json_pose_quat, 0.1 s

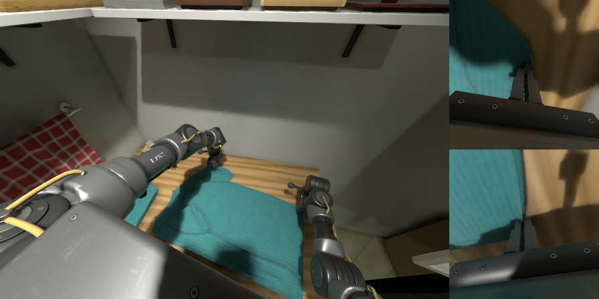R 566 -196 14, -5 0 -100, 100 0 -5, 4. L 634 311 14, 0 0 -100, 100 0 0, 4. Base. Head 23 46. Camera 124 32 775, 64 27 -72, 39 -92 0
{"right": {"position": [0.566, -0.196, 0.014], "rotation": [0.018, -0.706, -0.707, 0.020], "gripper": 0.004}, "left": {"position": [0.634, 0.311, 0.014], "rotation": [0.000, -0.707, -0.707, -0.003], "gripper": 0.004}, "base": [0.000, 0.000, 0.000], "head": [0.400, 0.801]}

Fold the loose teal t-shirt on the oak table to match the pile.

{"right": {"position": [0.563, -0.196, 0.016], "rotation": [0.013, -0.706, -0.708, 0.013], "gripper": 0.000}, "left": {"position": [0.630, 0.311, 0.022], "rotation": [-0.002, -0.707, -0.707, -0.003], "gripper": 0.005}, "head": [0.398, 0.800]}
